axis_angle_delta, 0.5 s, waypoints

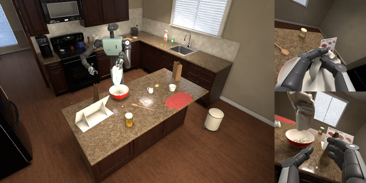R 596 -204 1210, 76 64 -10, 62 -67 42, 36, tips 0 -27 145, 23 26 146, 0 26 147, -23 26 147. L 716 139 1361, 92 -13 -37, 4 -91 42, 0, tips 0 -1 142, 23 11 141, 0 -15 152, -23 -21 145. Base. Camera 2543 367 2303, -81 1 -59, 1 100 0

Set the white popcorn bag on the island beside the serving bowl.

right position: 0.0 -0.1 0.0; thumb: 0.0 0.0 0.0; index: 0.0 0.0 0.0; middle: 0.0 0.0 0.0; ring: 0.0 0.0 0.0
left position: 0.0 0.0 -2.7; rotation: 0.59 0.77 0.24 0.5; thumb: 0.0 -1.5 -1.0; index: 0.0 0.0 0.0; middle: 0.0 2.8 -1.2; ring: 0.0 0.0 0.0
base: 0.0 0.0 0.0
